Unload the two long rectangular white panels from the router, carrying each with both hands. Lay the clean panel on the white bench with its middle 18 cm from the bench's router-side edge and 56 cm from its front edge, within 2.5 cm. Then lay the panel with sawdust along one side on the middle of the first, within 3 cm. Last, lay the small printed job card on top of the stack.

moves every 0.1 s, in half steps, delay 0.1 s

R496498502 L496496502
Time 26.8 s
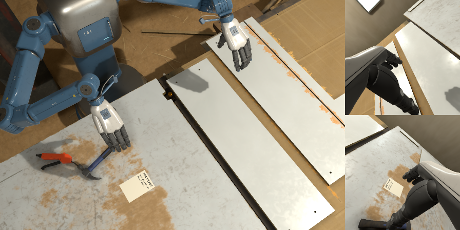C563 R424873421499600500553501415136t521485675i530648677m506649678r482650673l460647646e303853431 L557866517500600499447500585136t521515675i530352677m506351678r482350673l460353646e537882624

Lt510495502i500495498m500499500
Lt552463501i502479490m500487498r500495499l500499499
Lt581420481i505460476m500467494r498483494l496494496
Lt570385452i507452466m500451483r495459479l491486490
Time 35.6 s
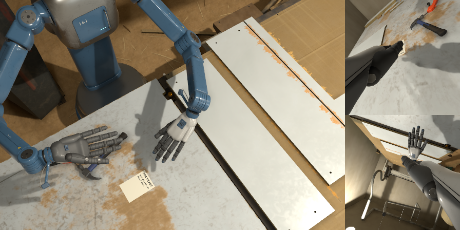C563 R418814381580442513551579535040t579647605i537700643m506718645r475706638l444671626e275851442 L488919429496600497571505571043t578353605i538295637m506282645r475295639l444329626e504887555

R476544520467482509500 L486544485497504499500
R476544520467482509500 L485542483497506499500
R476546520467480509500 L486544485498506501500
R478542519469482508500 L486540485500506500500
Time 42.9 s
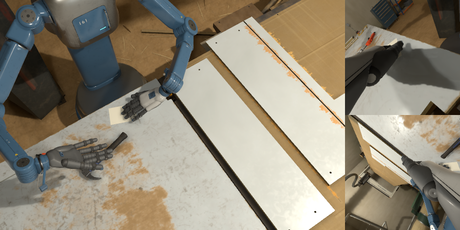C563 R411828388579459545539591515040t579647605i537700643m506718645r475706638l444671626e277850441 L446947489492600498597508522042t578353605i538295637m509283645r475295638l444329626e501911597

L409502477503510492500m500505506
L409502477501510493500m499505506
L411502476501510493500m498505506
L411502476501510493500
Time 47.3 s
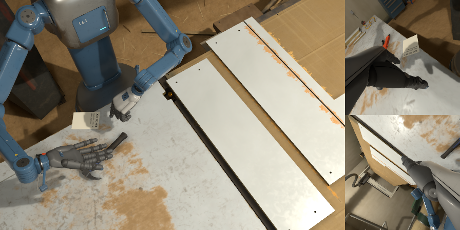C563 R411829388579459545539591515040t579647605i537700643m506718645r475706638l444671626e277850441 L423917473500600500593500537084t541501679i522353677m508437610r486442606l468445600e494906568

L499498503t491509497r500501493l502499493
Lt491505498l500499497
Lr500500497l500500498
Lr500500498
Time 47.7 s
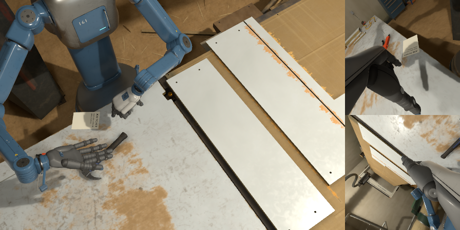C563 R411829388579459545539591515040t579647605i537700643m506718645r475706638l444671626e277850441 L423917473500600500593500537096t523515675i522357678m509438606r486443595l470444585e494906568

hold
hold
hold
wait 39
R531508510497502499500 L547492500498486501500e512500516
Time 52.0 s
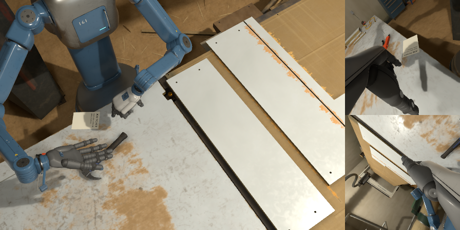C563 R411829388579459545539591515040t579647605i537700643m506718645r475706638l444671626e277850441 L423917473500600500593500537097t521515675i522357678m509438606r486443594l470445585e494906568

R560520514495506498500 L591488496498474501500e529494537
R582528519495506498500 L623486492500466500500e539488545
R582526519495506498500 L621486493500466500500
R578528516496508500500 L618484492499466498500
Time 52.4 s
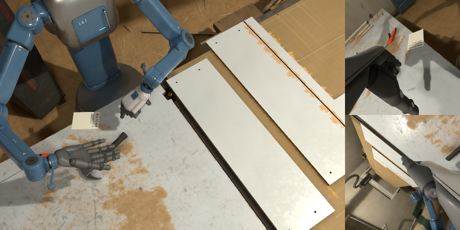C563 R422833390580459544541591511040t579647605i537700643m506718645r475706638l444671626e283853440 L441915471499600500585501553097t521515675i522357678m509438606r486443594l470445585e501904577

R576528515496508500500 L614484492499468498500
R577526517495508498500 L616484491499468498500
R577528518495508498500 L616486493499466498500
R579530518496508500500 L618486492499466498500
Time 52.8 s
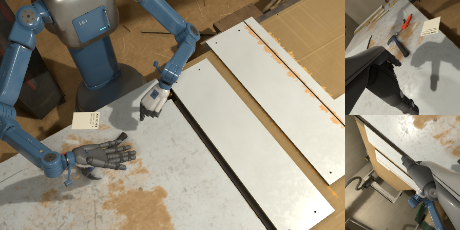C563 R438839392581459542543590505040t579647605i537700643m506718645r475706638l444671626e291857439 L464912469499600500571501571097t521515675i522357678m509438606r486443594l470445585e508901585

R578528516496508500500 L616486493499468498500
R578526516496508500500 L616484493499468498500e521484516
R578528516496508500500 L616484493499466498500e519484513
R577528517496510500500 L616484491499466498500e518482509
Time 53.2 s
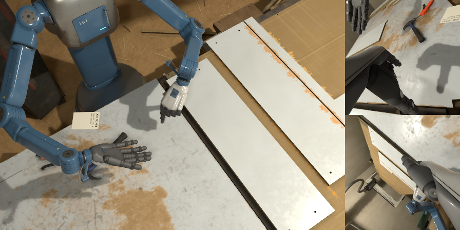C563 R454845395582460540544590500040t579647605i537700643m506718645r475706638l444671626e301861438 L488910467499600500552501585097t521515675i522357678m509438606r486443594l470445585e513897590

R577528517495510498500 L616484491499468498500e519480507
R577526517493508499500 L614484492499468498500
R578528514494508501500 L616484493500466496500
R578526514496508500500 L616484491500466496500
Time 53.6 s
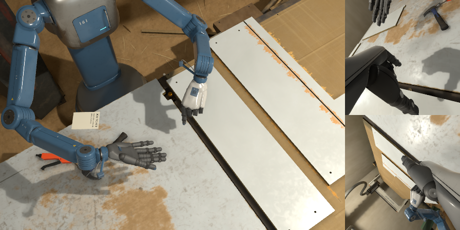C563 R467850397584460538545589495040t579647605i537700643m506718645r475706638l444671626e309864438 L509908466498600500534501594097t521515675i522357678m509438606r486443594l470445585e516894591

R576528515496508500500 L616484491498466496500
R575530517496508500500 L614484492498468496500
R576528515496510500500e564508505 L614484492498468496500
R576528515496510500500e567506506 L613484490498466496500
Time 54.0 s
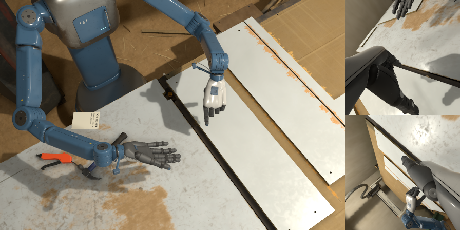C563 R483856400585461536545588489040t579647605i537700643m506718645r475706638l444671626e320867438 L533905464499600500511500599097t521515675i522357678m509438606r486443594l470445585e520889591

R576528515496508500500e571506508 L613484490499466498500
R576528515496508500500e574508511 L613484490499466498500
R576528515495508498500e576510515 L615482490500468496500
R574528516495508498500 L613482490499466494500
